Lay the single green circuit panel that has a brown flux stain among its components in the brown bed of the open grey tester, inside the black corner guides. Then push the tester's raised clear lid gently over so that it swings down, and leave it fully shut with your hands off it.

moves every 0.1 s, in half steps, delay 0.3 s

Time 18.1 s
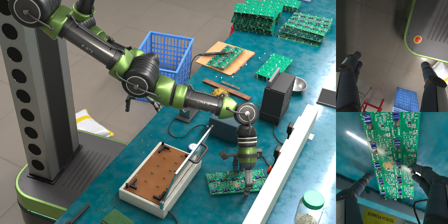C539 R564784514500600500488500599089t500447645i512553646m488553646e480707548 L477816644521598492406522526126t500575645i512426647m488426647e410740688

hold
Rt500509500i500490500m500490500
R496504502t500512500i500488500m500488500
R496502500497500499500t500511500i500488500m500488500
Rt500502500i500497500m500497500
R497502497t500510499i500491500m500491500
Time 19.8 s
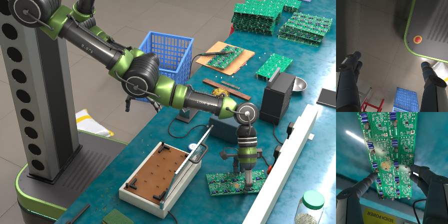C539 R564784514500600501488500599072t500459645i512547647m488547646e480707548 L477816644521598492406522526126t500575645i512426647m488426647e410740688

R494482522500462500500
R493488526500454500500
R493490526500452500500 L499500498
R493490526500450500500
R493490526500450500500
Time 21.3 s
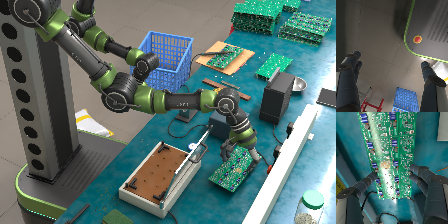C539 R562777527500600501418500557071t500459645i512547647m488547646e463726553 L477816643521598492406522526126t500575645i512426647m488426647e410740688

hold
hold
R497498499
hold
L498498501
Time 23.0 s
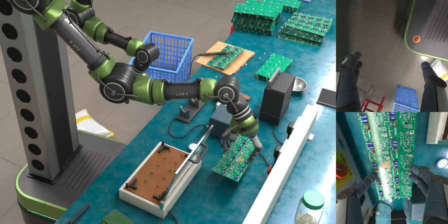C539 R562764528501600501414500552071t500459645i512546647m488547647e462715553 L477803644521598492406522526126t500575645i512426647m488426647e410728688

R498444501e502444499 L500444500e503446501
R498440501e502444499 L500444500e503446501
R498444501e502444499 L498444501e503446501
R498442501e502444499 L498444501e501446502
R498444501e502444499 L498446501e501446502
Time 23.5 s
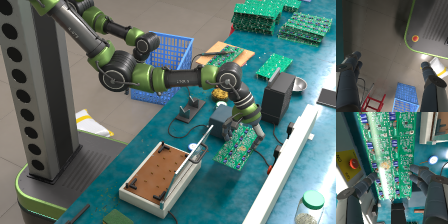C539 R562752528500600501414500552071t500459645i512546647m488546647e462704553 L477791644521598492406522526126t500575645i512426647m488426647e410717688

R498444501e502444499 L498446501e503446501
R498446501e502444499 L498448501e503446501
R497442499e502444499 L498444501e503446501
R497442499e502444499 L500444500e503446501
R497442499e502444499 L499444498e503446501
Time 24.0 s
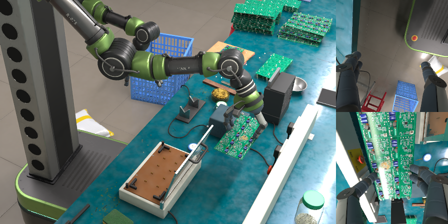C539 R562741528500600501414500552071t500459645i512546647m488546647e462693553 L477780644521598492406522526126t500575645i512426647m488426647e410706688

R498446501e502444499 L499446498e503446501
R498444501e502444499 L498444501e503446501
R498444501e502444499 L498444501e500446500
R498444501e502444499 L498446501e500446500
R498442501e502444499 L498446501e503446501
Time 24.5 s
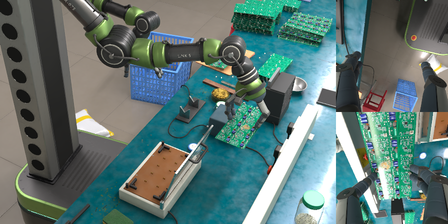C539 R562729528500600501414500552070t500459645i512546647m488546647e462682553 L477769643521598492406522526126t500575645i512426647m488426647e410695688

R498444501e502444499 L498446501e503446501
R498444501e502444499 L498444501e503446501
R498444501e502444499 L498444501e503446501
R497444499e502444499 L498444501e503446501
R497444499e502444499 L498446501e502446499
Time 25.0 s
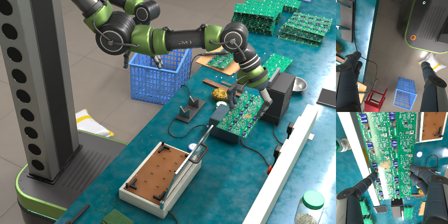C539 R562718528500600501414500552070t500459645i512546647m488546647e462671553 L477758644521598492406522526126t500575645i512426647m488426647e410683688

R497442499e502444499 L498446501e503446501
R498442501e502444499 L498446501e503446501
R498444501e502444499 L497446499e503446501
R498442501e502444499 L497444499e503446501
R498444501e502444499 L498444501e503446501
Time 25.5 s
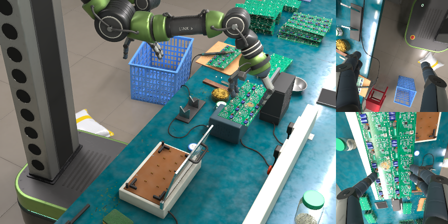C539 R562707528500600501414500552070t500459645i512546647m488546647e462660553 L477747644521598492406522526126t500575645i512426647m488426647e410672688

R498444501e502444499 L500444500e502446499
R498448501e500444500 L500450500e502446499
R498456501e500444500 L498458501e504446498
R497464499e500454500 L498466501e504456498
R497476499e500468500 L498476501e502470499
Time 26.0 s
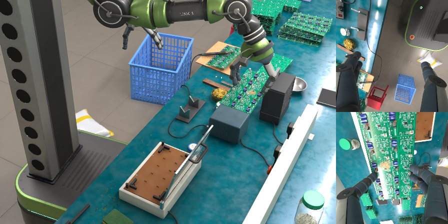C539 R562697528500600501414500552070t500459645i512546647m488546647e462648553 L477737644521598492406522526126t500575645i512426647m488426647e410661688

R497484499
R498492501
hold
hold
R486498502
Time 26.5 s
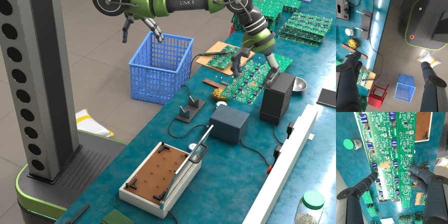C539 R562690528500600501414500552070t500459645i512546647m488546647e462640553 L477729644521598492406522526126t500575645i512426647m488426647e410653688

R470502501
R442512500
R416520500
R391532497
R374542497
R367554496
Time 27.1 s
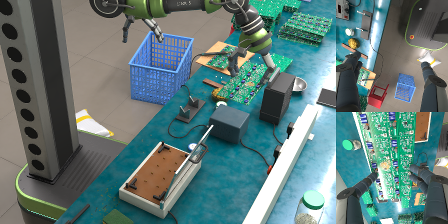C539 R558690528500600501414500552070t500459645i512546647m488546647e458643553 L477729644521598492406522526126t500575645i512426647m488426647e410653688

R366562494
R371572492499502503500 L498498501
R377580489
R387592488
R395600486
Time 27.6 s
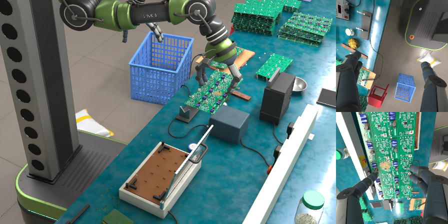C539 R534700527501600501414500552070t500459645i512546647m488546647e436655556 L477729644521598492406522526126t500575645i512426647m488426647e410653687

R409612483501498502500
R419620481
R435628479
R447632481498498501500
R461636479498496501500
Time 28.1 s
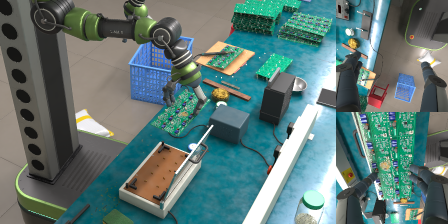C539 R512719525500600500415499552070t500459645i512546647m488546647e415660560 L477729644521598492406522526126t500575645i512426647m488426647e410653687

R470636480
R482626482500496500500
R488610486
R495582487500498500500
R496558491500498500500
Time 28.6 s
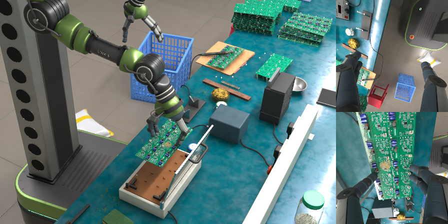C539 R501746520498600500413498550070t500459645i512546647m488546647e412660560 L477729644521598492406522526126t500575645i512426647m488426647e410653687

R498536494
R497520499
hold
R498502501
hold
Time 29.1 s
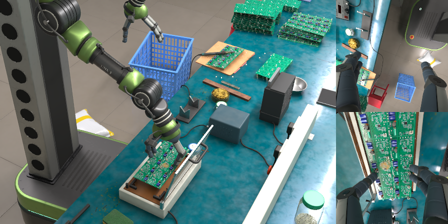C539 R500764517498600501413498549070t500459645i512546647m488546647e421659556 L477729644521598492406522526126t500575645i512426647m488426647e410653687

R500498500
hold
hold
hold
hold
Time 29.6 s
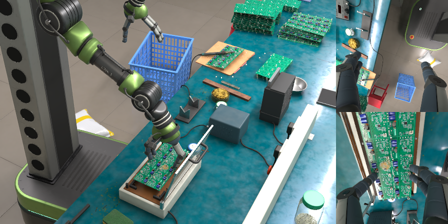C539 R500765517498600501413498549070t500459645i512546647m488546647e422659556 L477729644521598492406522526126t500575645i512426647m488426647e410653687

hold
R497500499
R497504499
R497508497499500498500
R497510497
R495510498
R497510499
R498510501
R498512501
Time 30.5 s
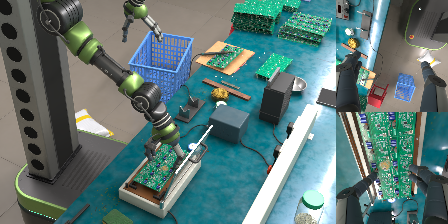C539 R500766517499600500413499549069t500459645i512546647m488546647e423659555 L477729644521598492406522526126t500575645i512426647m488426647e410653687

R498512501
R498512501
R498510501
R498510501
R500510500
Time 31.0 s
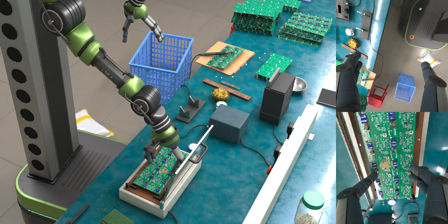C539 R500769517499600500413499549069t500459645i512546647m488546647e425658554 L477729644521598492406522526126t500575645i512426647m488426647e410653687

R500510500
R498498501
Rt500512499i500487499m500487499
hold
hold
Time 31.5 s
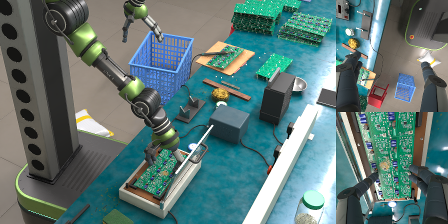C539 R500771517499600500413499549067t500462644i512545647m488545647e427657553 L477729644521598492406522526126t500575645i512426647m488426647e410653687

hold
hold
R497502503t500508499i500489499m500489499
R495502504t500504500i500492500m500492500
R496504506t500499501i500495500m500495500
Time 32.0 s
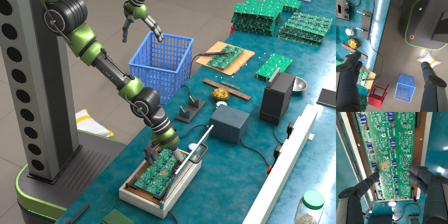C539 R500770517500600500413500549064t500464644i512544647m488544647e426658553 L477729644521598492406522526126t500575645i512426647m488426647e410653687

Rt500496501i500498500m500498500
R497504503t500494501i500501500m500501500
Rt500492501i500502500m500502500
Rt500495501i500496500m500496500
hold
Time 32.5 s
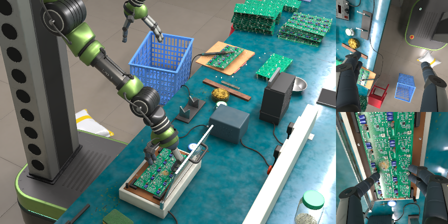C539 R500770517500600500413500549062t500465644i512543647m488543647e425658554 L477729644521598492406522526126t500575645i512426647m488426647e410653687

R497504503t500495502
R493502505t500494502
Rt500493502
Rt500493501
Rt500493500
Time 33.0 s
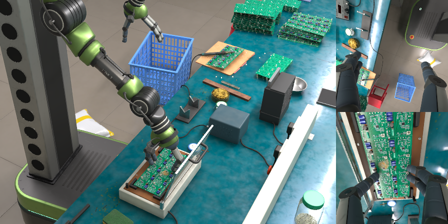C539 R499770517500600500413500549059t500463645i512540647m488540647e425658554 L477729644521598492406522526126t500575645i512426647m488426647e410653687

R500500500500500500500
hold
hold
hold
Rt500499500
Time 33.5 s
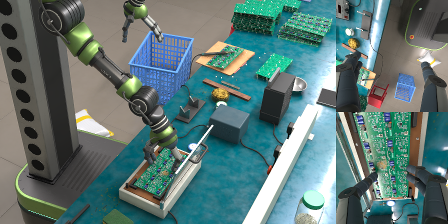C539 R499770518500600500413500549063t500459646i512540647m488540647e424658555 L477729644521598492406522526126t500575645i512426647m488426647e410653687

Rt500503500
R496498502t500504500
R494498502
R493498503
R491498506
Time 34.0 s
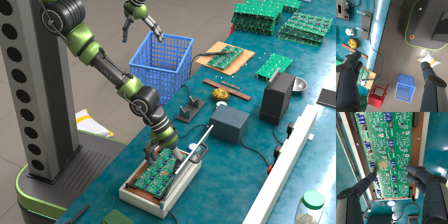C539 R499770518500600500413500549066t500457646i512540647m488539647e424658554 L477729644521598492406522526126t500575645i512426647m488426647e410653687

R491500506
R491500506t500502500
hold
hold
Rt500503499
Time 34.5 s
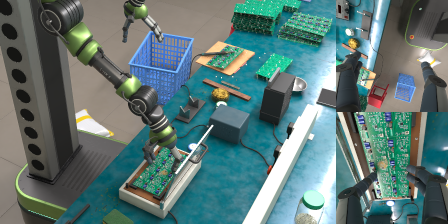C539 R498770518500600500413500549064t500458646i512540647m488539647e423659555 L477729644521598492406522526126t500575645i512426647m488426647e410653687

R496500502t500504499
hold
hold
R498496501
R498490501
R499476503
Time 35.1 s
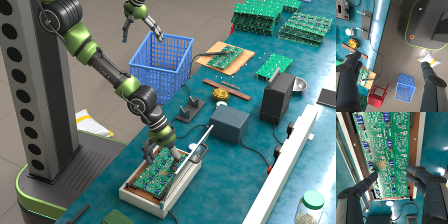C539 R498770518500600500413500549063t500460645i512540647m488539647e422659555 L477729644521598492406522526126t500575645i512426647m488426647e410653687

R502458504498500501500
R509432507494502500500t500499501
R516410513490502502500
R528388517487502501500
R536374514489502500500t500499500
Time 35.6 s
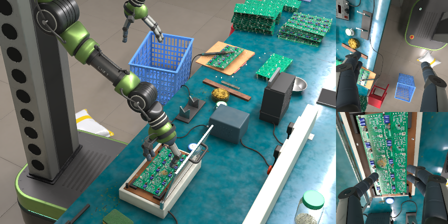C539 R498766519499600499413500549061t500462645i512540647m488539647e420659557 L477729644521598492406522526126t500575645i512426647m488426647e410653687

R544368508491500499500
R555368497497498497500
R570380487499496498500
R588394477504496498500
R606418470506498500500
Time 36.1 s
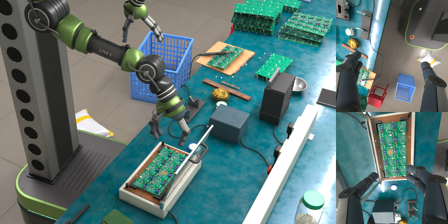C539 R504742521499600492413503550063t500460646i512539647m488539647e412661561 L477729644521598492406522526126t500575645i512426647m488426647e410653687

R613446469508500499500
R592498487511502500500
R557544507512502502500
R523568519
R504564516
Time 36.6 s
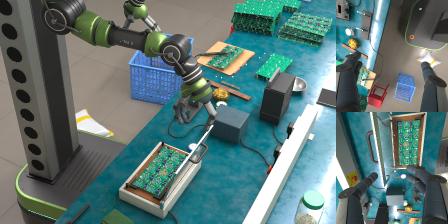C539 R524725516501600495412503548063t500460646i512539647m488539647e425658557 L477729644521598492406522526126t500575645i512426647m488426647e410653687

R497546508502500499500
R495530504
hold
hold
R500500500
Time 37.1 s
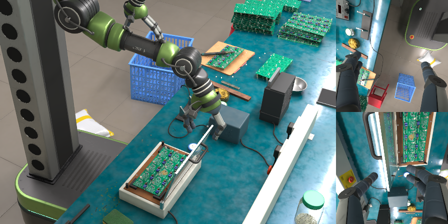C539 R529736518499600500413499549063t500460646i512539647m488539647e435655554 L477729644521598492406522526126t500575645i512426647m488426647e410653688

hold
hold
R494498502t500496500i500504500m500504500
R488498507t500487500i500512500m500512500
R477498512t500480500i500520500m500520500
R466498518t500478500i500523500m500522500
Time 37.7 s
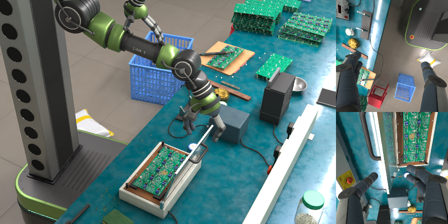C539 R529737518499600500413499549063t500459646i512540647m488539647e436655553 L477729644521598492406522526126t500575645i512426647m488426647e410653687

R458498524t500477499i500523499m500523499
R451498528i500516499m500516499
R446498531
R444498531
R442500532
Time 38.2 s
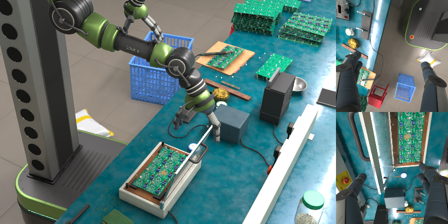C539 R523737521499600500413500549122t500430646i512569647m488569647e430657555 L477729644521598492406522526126t500575645i512426647m488426647e410653687

R440502533
R434506535t500501501
R433510536
R430508539t500503502
R430502539
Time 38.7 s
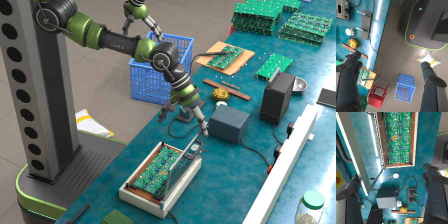C539 R512737527500600500413500549126t500423644i512574647m488574646e418660560 L477729644521598492406522526126t500575645i512426647m488426647e410653687

R428490540t500504502
R431474537
R436462534t500500499
R444458531t500499499
R456464524
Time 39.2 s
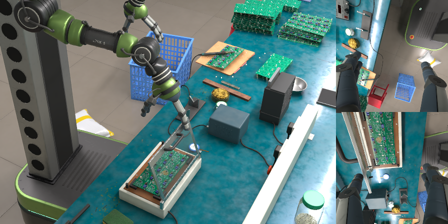C539 R499737535500600500413500549126t500426646i512574647m488574646e403661564 L477729644521598492406522526126t500575645i512426647m488426647e410653687

R470474516t500499500
R484486509
hold
hold
hold
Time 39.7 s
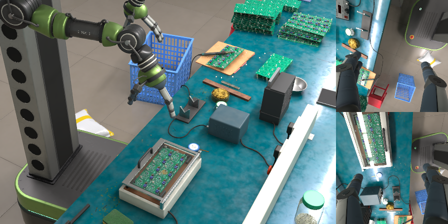C539 R489730540500600500413500549126t500425645i512574647m488574646e391660567 L477729644521598492406522526126t500575645i512426647m488426647e410653687

R498498501
hold
hold
R498500501
hold
hold
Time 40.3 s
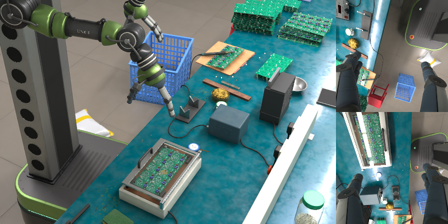C539 R489729541499600500413500549126t500425645i512574647m488574646e390660567 L477729644521598492406522526126t500575645i512426647m488426647e410653687

hold
hold
hold
hold
hold
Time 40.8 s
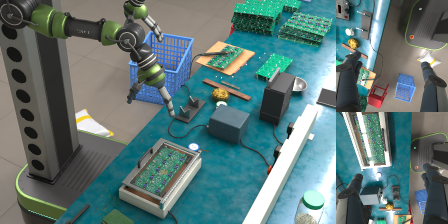C539 R488729541499600500413500549126t500425645i512574647m488574646e390660567 L477729644521598492406522526126t500575645i512426647m488426647e410653687

hold
hold
hold
hold
hold
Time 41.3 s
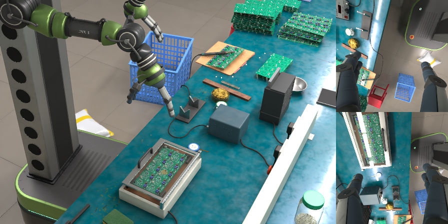C539 R488729541499600500413500549126t500425645i512574647m488574646e390660567 L477729644521598492406522526126t500575645i512426647m488426647e410653687

done
